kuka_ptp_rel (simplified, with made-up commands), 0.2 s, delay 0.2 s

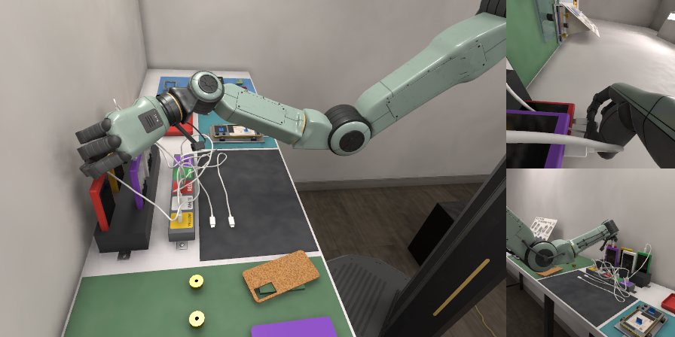R joints -44 39 72 56 -48 -112, 581 669 196, 61 67 -43, -60 74 31, 0, tips 23 50 128, 29 62 129, 8 54 76, -14 51 68. Torso joints 623. Base. Camera 108 832 532, 44 -66 -61, -79 -61 9

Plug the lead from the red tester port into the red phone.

PTP_REL {A1 -0.27, A2 -0.44, A3 0.55, A4 -1.22, A5 0.89, A6 1.17}
GRIP(0.2)
